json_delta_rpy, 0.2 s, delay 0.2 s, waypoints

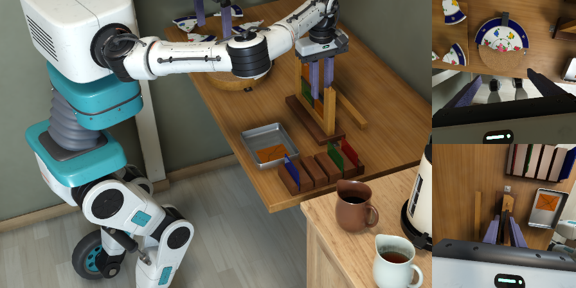R 510 -410 123, 0 0 -100, -96 28 0, 26. L 435 -21 183, 0 0 -100, 0 -100 0, 128. Base. Camera -470 -1482 1131, 40 67 -63, 82 -57 -9

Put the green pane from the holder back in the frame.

{"right": {"position": {"x": -5.1, "y": -9.3, "z": 76.1}, "rotation": {"roll": 0.0, "pitch": 0.1, "yaw": 0.0}}, "left": {"position": {"x": -0.5, "y": -0.1, "z": 0.0}}, "base": {"forward": -0.4, "left": 0.0, "turn_left": 0.0}}
